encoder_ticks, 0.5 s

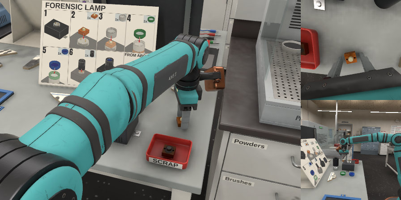R joints -11 11 89 0 80 57, 754 129 18, -1 0 -100, 73 69 0, 52. Camera 156 -203 561, 65 50 -57, 62 -79 2
1928,2170,3064,2048,2960,2698,52

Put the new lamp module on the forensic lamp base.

1928,2170,3065,2048,2958,2698,17
